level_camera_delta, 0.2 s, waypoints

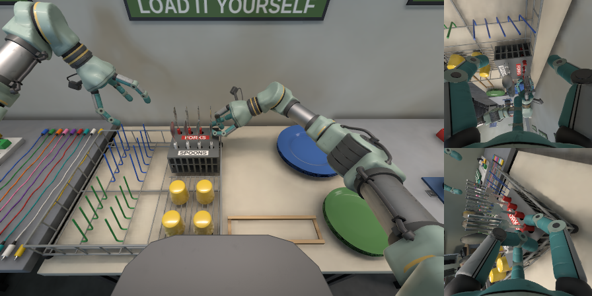R -37 429 526, -88 48 1, 48 88 -1, 29, tips 0 25 111, 18 11 146, -18 10 146. L -277 321 486, 42 90 8, -42 11 90, 109, tips 0 63 146, 54 -31 147, -54 -31 146. Base. Head 0 46. Camera 1330, 0 72 69, 100 0 0

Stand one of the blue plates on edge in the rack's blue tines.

R562457500500500500501t500500500i500499500m500500500 L500500500500500500501t500500500i500500500m500500500 B500500500
